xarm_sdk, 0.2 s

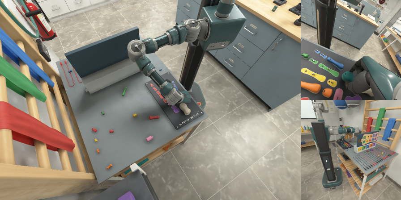R 339 -256 835, -19 -7 -98, -25 97 -2, 14, tips 15 27 124, 15 67 125, 7 45 63, -10 43 56, -22 42 51. Base. Camera 781 -508 1692, -48 6 -88, 16 99 -2
arm.set_servo_cartesian([338.8, -256.1, 834.5, -179.0, -11.4, -165.6])
arm.set_gripper_position(126)
arm.move_thumb(14.9, 26.9, 124.0)
arm.move_index(14.8, 67.1, 124.7)
arm.move_middle(6.8, 45.2, 62.9)
arm.move_ring(-9.9, 43.1, 55.7)
arm.move_little(-21.7, 41.8, 50.7)
base.move(0.0, 0.0, 0.0)

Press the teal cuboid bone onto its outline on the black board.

arm.set_servo_cartesian([339.3, -254.8, 830.0, -178.8, -11.3, -165.7])
arm.set_gripper_position(0)
arm.move_thumb(15.4, 38.6, 121.1)
arm.move_index(16.5, 55.4, 121.8)
arm.move_middle(6.9, 44.5, 62.5)
arm.move_ring(-10.0, 43.3, 55.6)
arm.move_little(-21.3, 41.8, 50.7)
base.move(-0.1, 0.1, 0.0)
